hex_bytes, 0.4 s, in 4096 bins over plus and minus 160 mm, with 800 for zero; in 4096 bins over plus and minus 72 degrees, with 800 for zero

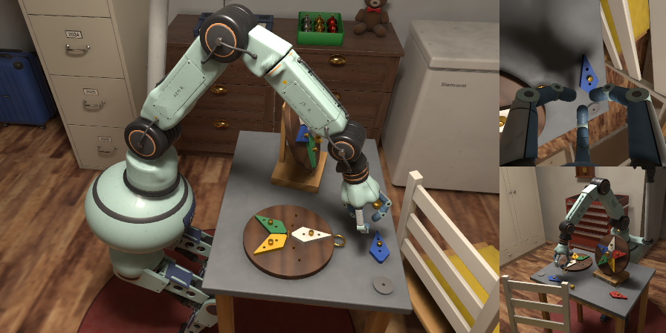R 301 747 672, 34 93 -13, 58 -31 -75, 22, tips 0 -19 132, 16 9 133, -17 9 133. Base. Camera 828, 0 64 77, 100 0 0

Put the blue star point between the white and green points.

85F8658577F8808866D76800800800800800800800800800800800800
